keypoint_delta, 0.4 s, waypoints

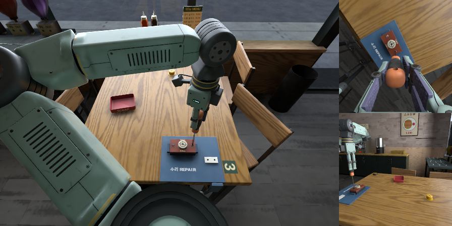R 86 395 305, 0 100 1, 49 -1 87, 31. Base. Head 0 50. Camera 597, 0 77 64, 100 0 0

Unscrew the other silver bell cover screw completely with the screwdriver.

R501493501500499508499499488 B500500500
